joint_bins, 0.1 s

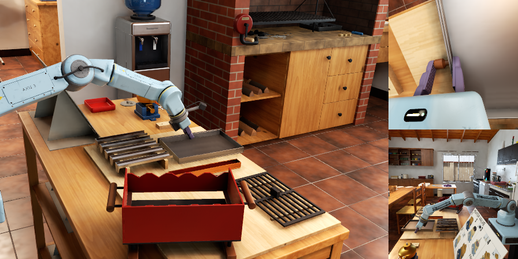R joints -17 73 -31 47 -134 -42 5, 852 77 31, 50 -3 -87, -5 -100 0, 33. Torso joints 482. Base. Camera 129 -1180 657, 47 80 -38, 87 -49 4

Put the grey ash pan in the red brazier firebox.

127 121 127 137 128 129 125 0 128 128 128 128
